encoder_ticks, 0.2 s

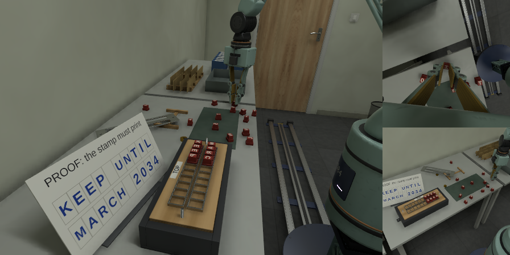R joints 36 33 124 0 24 83, 533 -360 38, 0 0 -100, -88 48 0, 18. Torso joints 37. Base. Camera 511 770 413, 18 -88 -43, -98 -22 3
2453,2419,3454,2048,2320,2991,18,37,0,0,2048

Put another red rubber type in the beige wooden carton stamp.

2453,2406,3450,2048,2337,2991,9,38,0,0,2048
